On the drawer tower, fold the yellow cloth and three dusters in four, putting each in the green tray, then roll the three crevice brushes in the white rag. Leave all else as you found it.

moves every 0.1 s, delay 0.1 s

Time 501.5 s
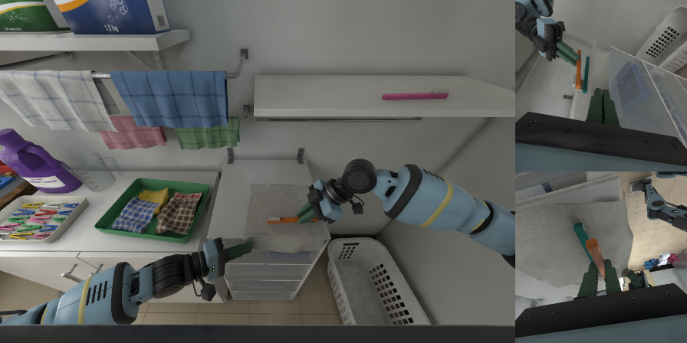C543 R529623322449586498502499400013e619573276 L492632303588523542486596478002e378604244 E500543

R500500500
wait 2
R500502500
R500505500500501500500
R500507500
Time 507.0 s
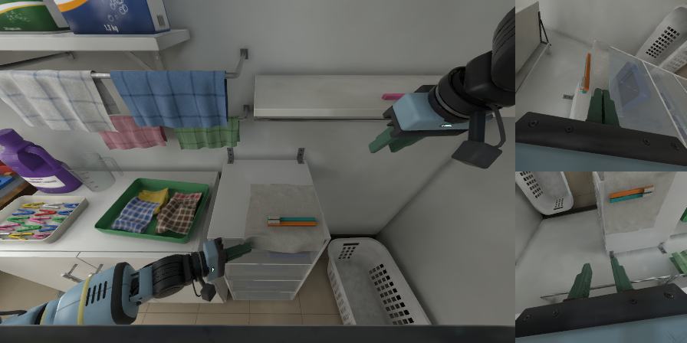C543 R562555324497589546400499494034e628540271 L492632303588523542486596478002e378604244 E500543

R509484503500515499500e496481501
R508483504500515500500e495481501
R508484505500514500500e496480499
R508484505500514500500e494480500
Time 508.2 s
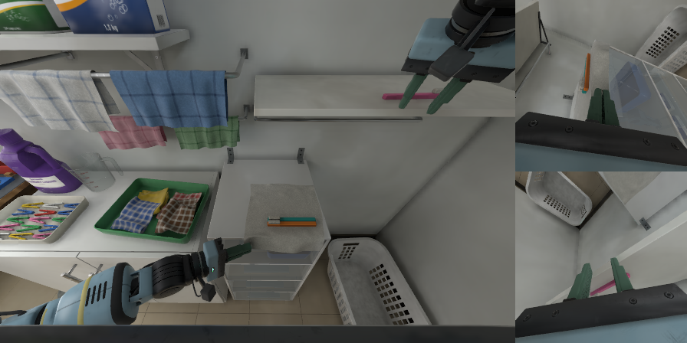C543 R573536331525589537417500556034e619515271 L492632303588523542486596478002e377604244 E500543

R506493507501515499500e488482500
R506493508501514499500e489487502
R505494509501514499500e487488504
R505494510501514499500e485485503
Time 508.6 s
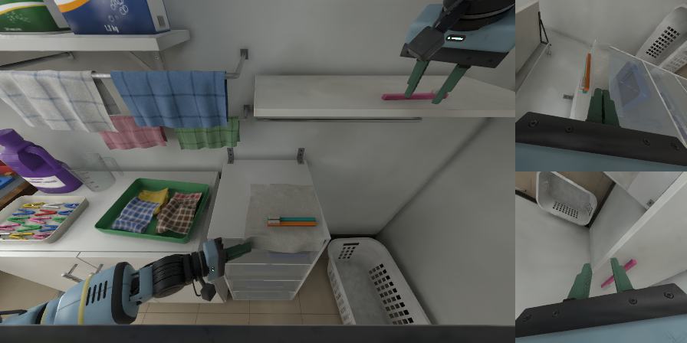C543 R576533334534589531432500573034e614508271 L492632304588523542486596478002e378604244 E500543

R505493511501514499500
R504494512501514499500
R504496513500514499500e482491508
R504496514500514499500e480488506
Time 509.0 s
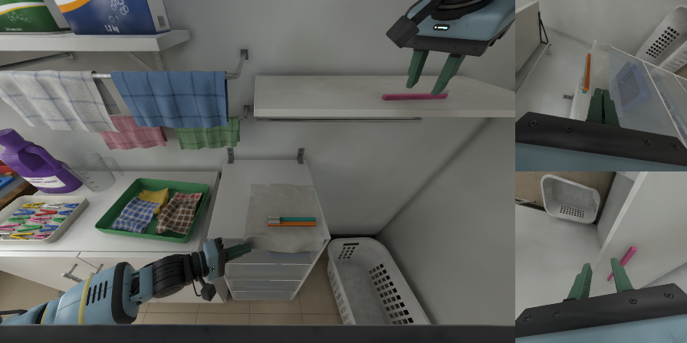C543 R578530339541588524449500586034e608504274 L492632304588523542486596478002e378604245 E500543

R504496514501514498500e480491508
R505497515501514498500
R505499517501515499500
R505501518501514499500e476498514
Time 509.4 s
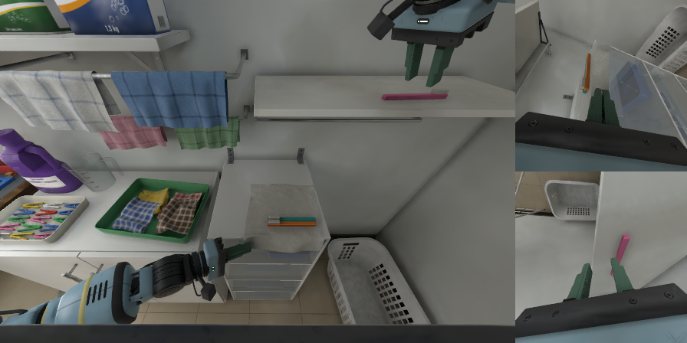C543 R579529346547587515468500595034e599500278 L492632304588523542486596478002e378604245 E500543

R504504519501513498500e474498513
R504506519501512498500e475502514
R503508517500510499500
R503506513500507499500
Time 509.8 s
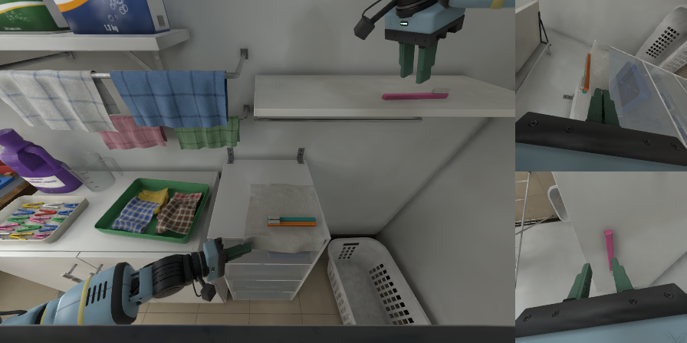C543 R581530353551586506488500599034e588500283 L492632303588523542486596478002e378604244 E500543

R502504507
R500501502501501500500
hold
hold
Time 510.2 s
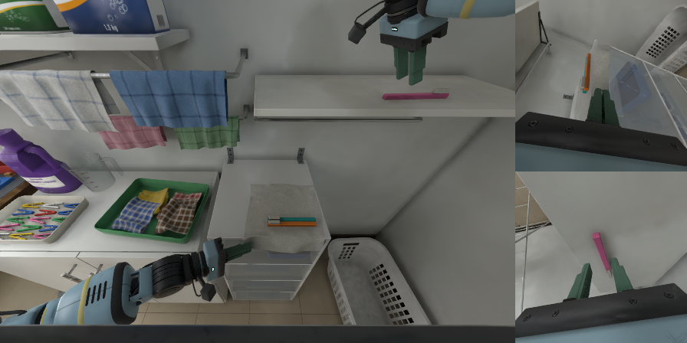C543 R582531357552586503495500600034e584502286 L492632303588523542486596478002e377604244 E500543

R502503501
R505506502500499500497
R508510502500499500497
R509512502500499500500
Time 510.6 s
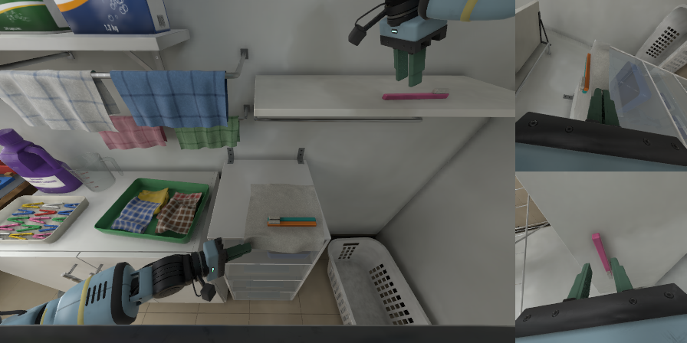C543 R583533357552586503495500600032e585503286 L492632303588523542486596478002e378604244 E500543

R510513503499498500500
R510512503
R508511503500499500500
R506508502
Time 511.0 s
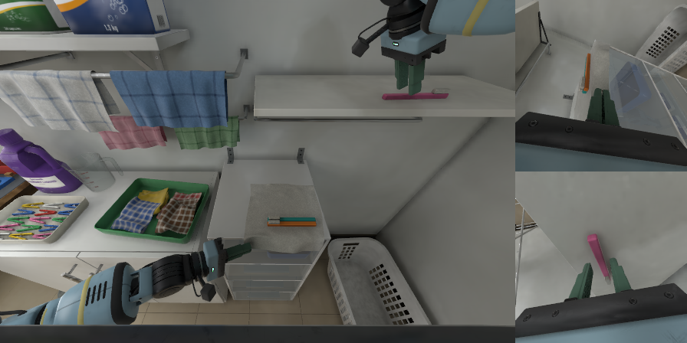C543 R587538358551586504492500600031e589505287 L492632303588523542486596478002e377604244 E500543

R503504501
hold
hold
R500500500500500500489
hold
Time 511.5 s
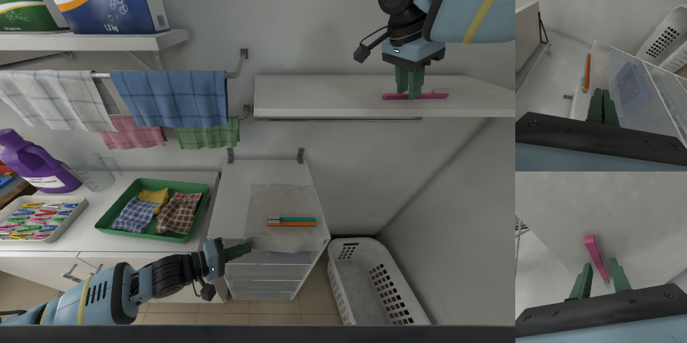C543 R588540359551586504492500600031e590506287 L492632303588523542486596478002e378604244 E500543

hold
hold
R500500500500500500480
hold
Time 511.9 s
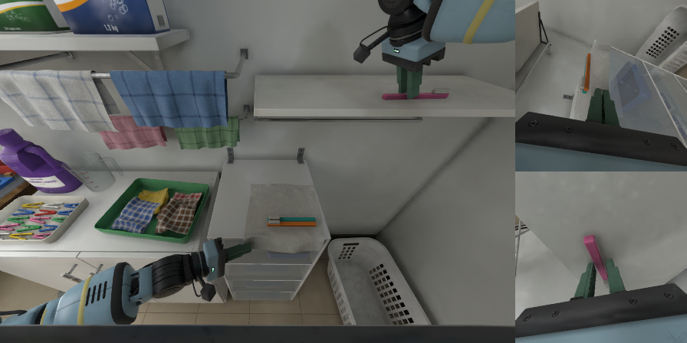C543 R588540359551586504492500600020e590506287 L492632303588523542486596478002e377604244 E500543

hold
hold
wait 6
R499493499
R498485498500499500500
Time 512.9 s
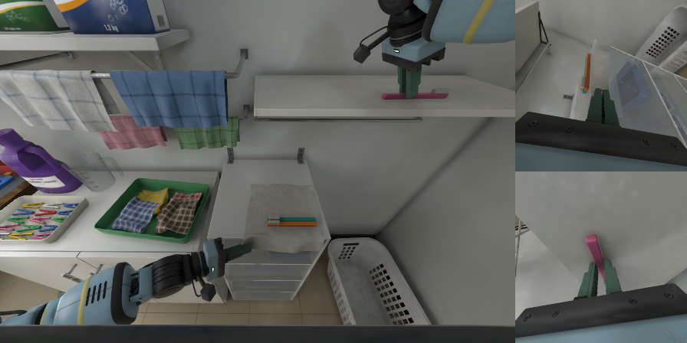C543 R588540359551586504492500600013e590506287 L492632303588523542486596478002e377604244 E500543

R496480494500498500500
R493480489500497501500e500487491
R489481481500495501500
R486484473500493501500
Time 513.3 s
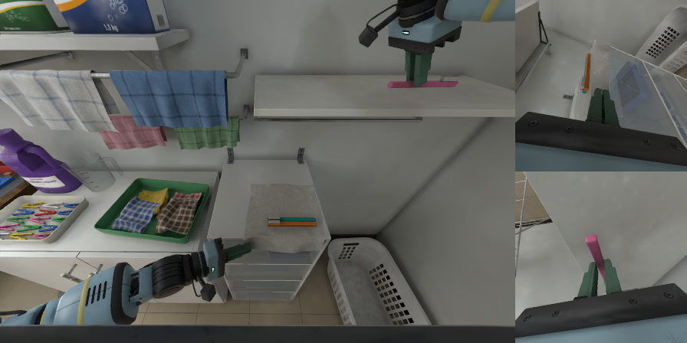C543 R586532355551586506488500599013e590502284 L492632303588523542486596478002e378604244 E500543

R485490469500492501500
R487495467499491502500
R490500466499490502500
R492502465499489502500e526497477
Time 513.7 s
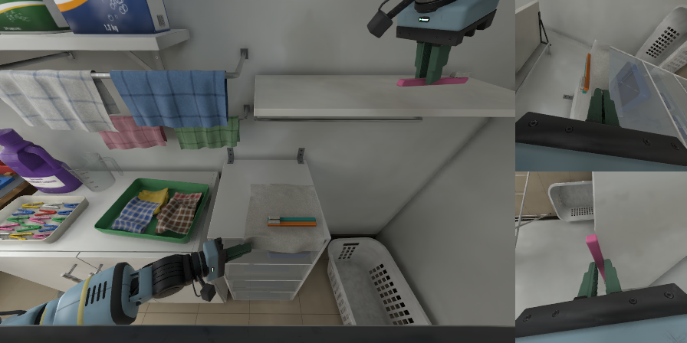C543 R580528342548587512475500597013e598498276 L492632303588523542486596478002e377604244 E500543

R493504465499488502500e525498476
R493504466498488503500
R493506472498488503500
R493505478499487502500
